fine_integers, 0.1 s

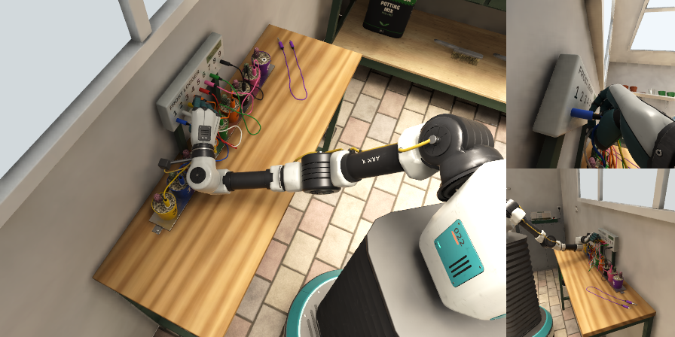R 471 -596 196, 7 -94 -32, -32 -33 89, 0, tips 14 37 105, 18 57 109, 7 44 65, -10 43 57, -22 41 52. Base. Camera 435 140 1064, -9 -50 -86, -98 18 -1
47106,-59650,19635,18904,-2666,2923,0,1446,3709,10543,1817,5744,10930,670,4439,6481,-1043,4287,5737,-2198,4070,5177,0,0,0

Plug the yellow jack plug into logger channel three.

47157,-59853,19553,18950,-2756,2836,989,1748,2809,10781,1718,6560,10763,669,4377,7347,-985,4056,6502,-2131,4007,5638,35,-13,3
